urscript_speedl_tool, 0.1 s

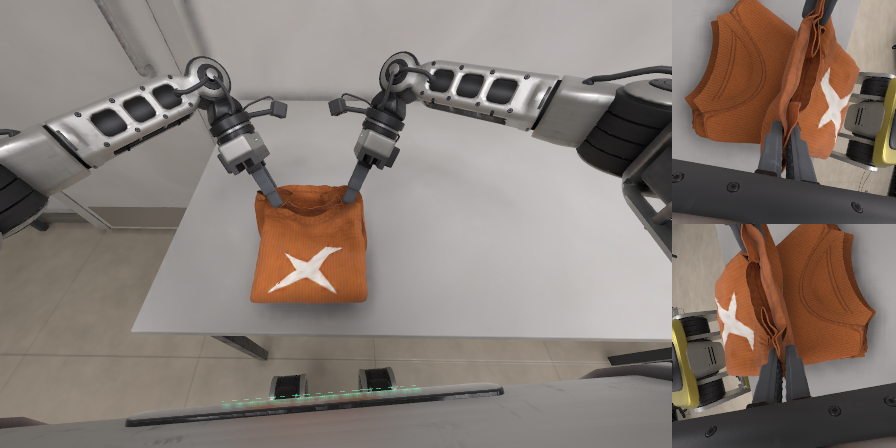R 26 356 316, -39 79 -48, 2 53 85, 6. L -113 357 309, 43 79 -44, 10 -53 -84, 6. Base. Head -4 55. Camera 1273, 0 82 57, 100 0 0

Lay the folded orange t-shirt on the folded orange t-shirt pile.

speedl(in_tool([-0.006, 0.037, 0.017, 0.04, 0.02, 0.00]), a=5) # right
rq_move(239) # right
speedl(in_tool([-0.007, -0.038, 0.019, -0.06, 0.00, -0.02]), a=5) # left
rq_move(240) # left
set_base([0.000, 0.000, 0.00])
set_head([0.00, 0.00])
